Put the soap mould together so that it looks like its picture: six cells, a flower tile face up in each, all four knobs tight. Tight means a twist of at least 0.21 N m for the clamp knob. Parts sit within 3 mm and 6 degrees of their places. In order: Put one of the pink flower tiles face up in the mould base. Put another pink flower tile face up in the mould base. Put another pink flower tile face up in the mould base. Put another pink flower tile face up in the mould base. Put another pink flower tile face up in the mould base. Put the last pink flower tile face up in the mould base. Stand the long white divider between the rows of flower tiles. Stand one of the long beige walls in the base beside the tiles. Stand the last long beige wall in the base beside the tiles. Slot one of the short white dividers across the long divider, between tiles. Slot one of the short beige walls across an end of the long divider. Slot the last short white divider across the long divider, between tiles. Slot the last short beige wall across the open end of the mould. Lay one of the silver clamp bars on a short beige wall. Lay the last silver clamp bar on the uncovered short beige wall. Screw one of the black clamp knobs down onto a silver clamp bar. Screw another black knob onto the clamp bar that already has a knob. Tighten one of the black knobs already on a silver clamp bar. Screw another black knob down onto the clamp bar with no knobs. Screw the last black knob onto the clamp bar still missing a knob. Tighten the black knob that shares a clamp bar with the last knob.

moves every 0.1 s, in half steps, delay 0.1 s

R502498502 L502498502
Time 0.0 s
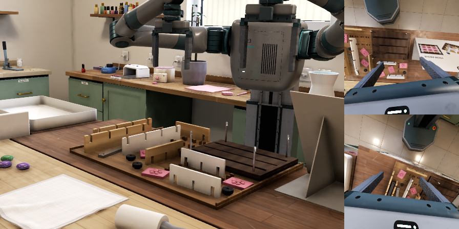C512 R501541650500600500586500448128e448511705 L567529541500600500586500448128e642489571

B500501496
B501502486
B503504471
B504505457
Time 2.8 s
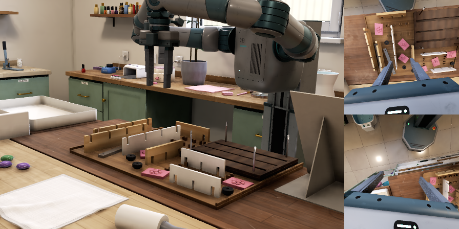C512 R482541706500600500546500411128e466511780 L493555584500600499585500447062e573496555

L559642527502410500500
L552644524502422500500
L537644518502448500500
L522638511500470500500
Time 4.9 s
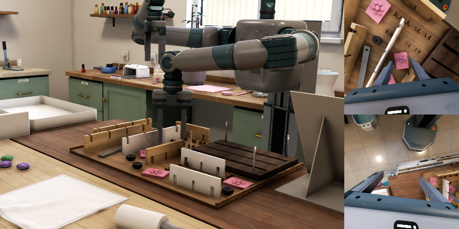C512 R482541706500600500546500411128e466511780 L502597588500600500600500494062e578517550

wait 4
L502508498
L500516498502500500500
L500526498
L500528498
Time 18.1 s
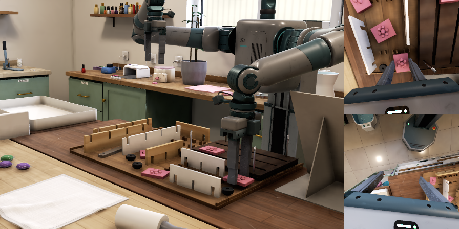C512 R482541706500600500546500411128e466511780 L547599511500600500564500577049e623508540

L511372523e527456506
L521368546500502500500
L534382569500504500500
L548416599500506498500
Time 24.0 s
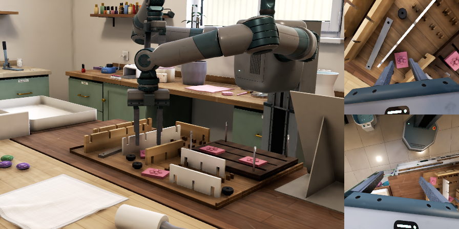C512 R482541706500600500546500411128e466511780 L483596571501600500599499512056e565506558

L502508500500500502500
hold
hold
hold
hold
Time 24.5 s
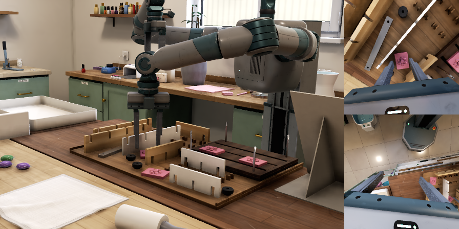C512 R482541706500600500546500411128e466511780 L483597571500600500599500512056e565507558

hold
L502500498
hold
hold
L504498499
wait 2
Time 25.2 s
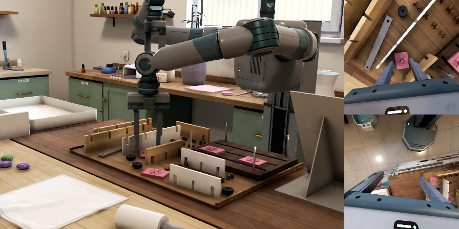C512 R482541706500600500546500411128e466511780 L484597571500600500599500512056e565507558

hold
L502508500500500500506
L504518501
L504526501
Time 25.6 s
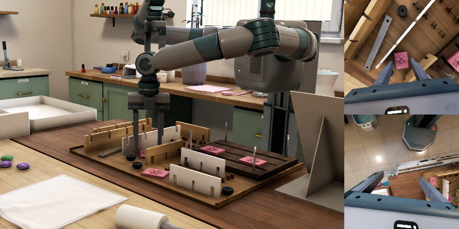C512 R482541706500600500546500411128e466511780 L484598571500600500599500512062e565508558

L504528501
L502524500
L502518500
L502510500
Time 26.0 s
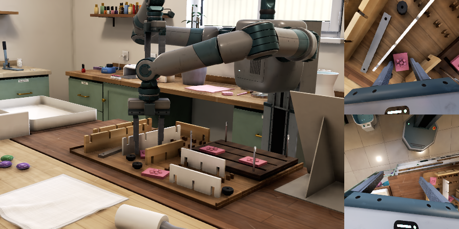C512 R482541706500600500546500411128e466511780 L484602570500600500599500512062e565509558

L502504500
hold
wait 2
L502498500500500500460
L502498500500500500460
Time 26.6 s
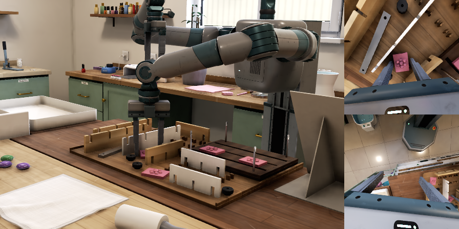C512 R482541706500600500546500411128e466511780 L484603570500600500599500512062e565510558

L502498500500500500460
L502498500500500500490
L502498500500500502490
L502496500500500502490
L502492500
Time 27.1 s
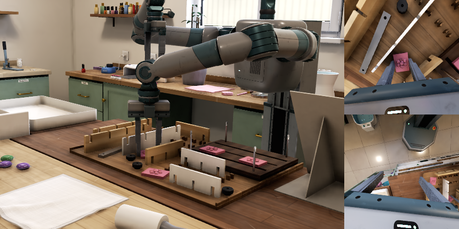C512 R482541706500600500546500411128e466511780 L484603570500600500599500512049e565510558

L502482500
L502462502
L502438502
L509412504
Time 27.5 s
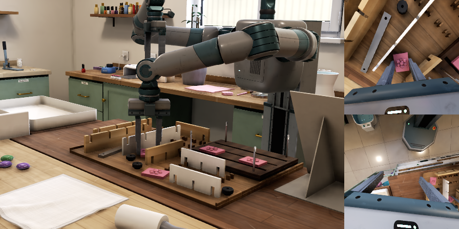C512 R482541706500600500546500411128e466511780 L484600570500600500599500512049e566508557

L521392505500496498500
L547388508500490498500e542436485
L581396514500478498500e567432474
L614420521500466500500
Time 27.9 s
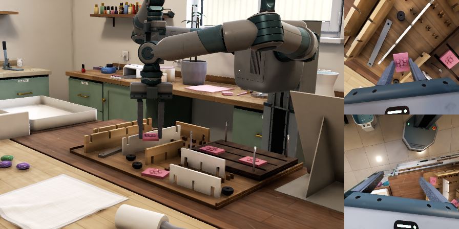C512 R482541706500600500546500411128e466511780 L487585571500600500599500514049e572498555

L644446526500456498500
L659472529500448498500
L667490531502444498500
L669506533502442498500e629500461
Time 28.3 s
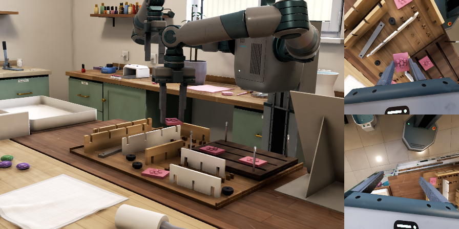C512 R482541706500600500546500411128e466511780 L509576575499600499593501537049e591493547

L667520533502442498500e626512466
L659544531502446498500e617524472
L641568527500452498500
L612584523500464498500
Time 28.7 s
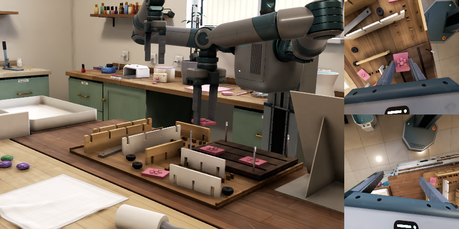C512 R483541706500600500546500411128e466511780 L534580579499600499577501563049e611496542

L576586517
L543574511502490498500
L523556507
L509536504
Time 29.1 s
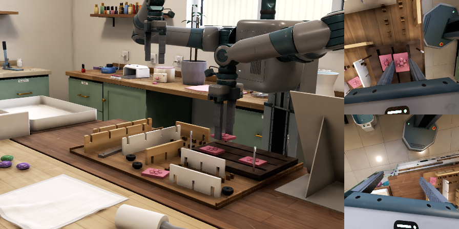C512 R482541706500600500546500411128e466511780 L546593582500600500569500573049e617502541

L505522503
L502512500
hold
hold
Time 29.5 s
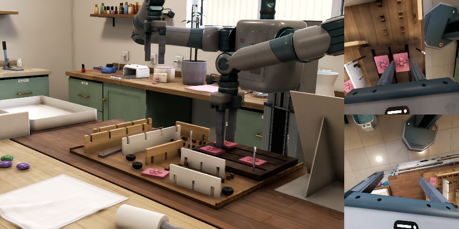C512 R482541706500600500546500411128e466511780 L547597582500600500569500573049e617504540

hold
L502498502
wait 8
L500498502
hold
hold
L502500502
L502504502
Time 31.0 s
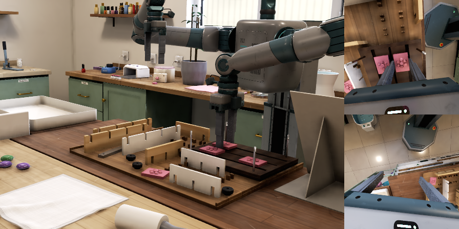C512 R482541706500600500546500411128e466511780 L547597582500600500569500573049e616504540

L502506502498500502500
L502506502
hold
hold
